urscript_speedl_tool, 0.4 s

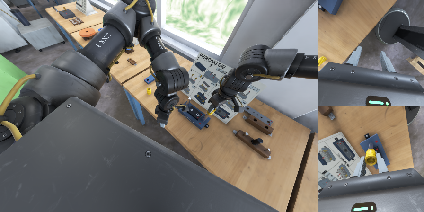R 289 491 288, 0 100 0, -88 0 -48, 31. L 28 524 235, 0 100 0, -28 0 -96, 54. Base. Camera 675, 0 85 53, 100 0 0

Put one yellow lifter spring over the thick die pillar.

speedl(in_tool([-0.002, 0.000, 0.099, 0.00, 0.00, 0.00]), a=5) # right
rq_move(255) # right
speedl(in_tool([0.000, 0.000, 0.000, 0.00, 0.00, 0.00]), a=5) # left
rq_move(130) # left
set_base([0.000, 0.000, 0.000])
